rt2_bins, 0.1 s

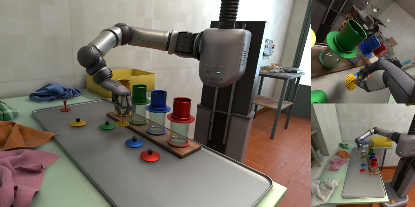R 449 -169 88, -2 6 -100, -32 95 6, 4, tips 13 32 104, 20 49 105, 5 49 105, -8 34 53. Base. Camera 910 288 327, -78 -55 -30, -59 81 6

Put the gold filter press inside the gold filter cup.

0 124 124 146 128 128 125 255 128 128 128 128 128 128 128 128 128 128 128 128 128 128 128
